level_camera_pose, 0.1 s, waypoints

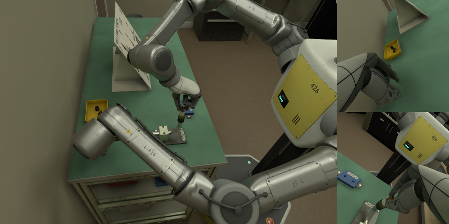R 93 511 494, 0 100 0, 99 0 14, 3, tips 16 36 135, 17 63 136, 7 48 70, -11 44 62. L -181 611 375, 0 100 0, 46 0 -89, 17, tips 16 -32 134, 26 -65 135, 7 -66 135, -11 -47 60. Base. Camera 688, 6 74 67, 100 -8 0
R523628374500600500599500514003t500500500i500500500m500500500r500500500 L455653344500600500546500411017t500500500i500500500m500500500r500500500 B500500500

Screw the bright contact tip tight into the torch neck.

R523628374500600500599500515003t500500499i500502500 L455653344501600501546500411001t501483495i498511496m500506498r500501500
